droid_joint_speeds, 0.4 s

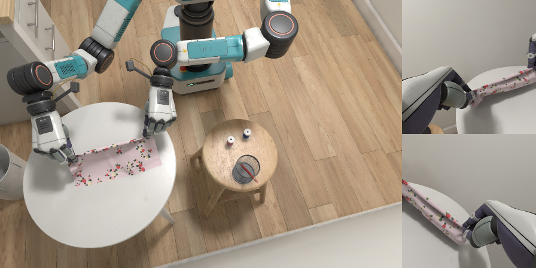R joints 46 39 26 96 50 -81 -19, 644 -503 702, 33 3 -94, 94 7 33, 0, tips 16 44 120, 24 56 121, 7 55 122, -8 29 64, -17 31 56. L joints 105 -8 -93 88 22 -78 115, 617 -290 700, 34 -43 -84, -94 -7 -34, 0, tips 23 -50 121, 16 -58 121, 7 -34 72, -8 -28 64, -17 -31 56. Torso joints 80. Camera 936 -234 1387, -38 12 -92, 24 97 3

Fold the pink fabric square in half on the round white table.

[0.01, 0.00, -0.01, 0.00, 0.00, 0.00, 0.00, 1.00, 0.000, 0.000, 0.000, 0.000, 0.000, 0.000, 0.000, 0.000, 0.000, 0.000, 0.000, 0.000, 0.000, 0.000, 0.000, 0.00, 0.00, 0.00, 0.00, 0.00, 0.00, 0.00, 1.00, 0.000, 0.000, 0.000, 0.000, 0.000, 0.000, 0.000, 0.000, 0.000, 0.000, 0.000, 0.000, 0.000, 0.000, 0.000, 0.000]
